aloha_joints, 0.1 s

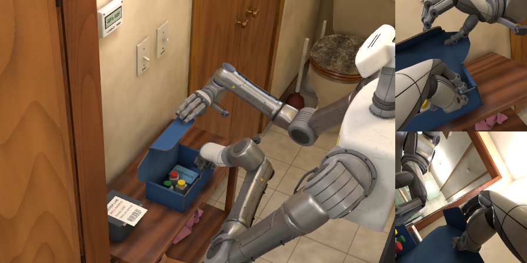R joints 31 18 6 79 118 -86 -96, 649 -104 196, 25 90 -35, -35 42 84, 49, tips 14 20 134, 25 86 136, 7 84 135, -12 85 131. L joints 32 14 -68 108 -12 -82 86, 542 -95 69, 21 -26 -94, -98 0 -22, 0, tips 17 -42 133, 26 -56 135, 6 -55 135, -11 -55 131. Torso joints 785. Base. Camera -70 1306 1426, 33 -71 -62, -88 -46 5
[0.565, 0.246, -1.193, 1.893, -0.215, -1.427, 1.497, 0.00, 0.017, -0.042, 0.133, 0.026, -0.056, 0.135, 0.006, -0.055, 0.135, -0.011, -0.055, 0.131, 0.538, 0.316, 0.101, 1.372, 2.063, -1.501, -1.673, 0.47, 0.014, 0.020, 0.134, 0.025, 0.086, 0.136, 0.007, 0.084, 0.135, -0.012, 0.085, 0.131, 0.785, 0.000, 0.000, 0.000]

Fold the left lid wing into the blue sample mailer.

[0.565, 0.246, -1.192, 1.894, -0.215, -1.430, 1.497, 0.00, 0.019, -0.060, 0.126, 0.023, -0.044, 0.130, 0.006, -0.048, 0.132, -0.011, -0.052, 0.130, 0.535, 0.317, 0.093, 1.370, 2.044, -1.498, -1.681, 0.50, 0.013, 0.014, 0.134, 0.026, 0.079, 0.135, 0.007, 0.084, 0.135, -0.012, 0.085, 0.131, 0.785, 0.000, 0.000, 0.000]
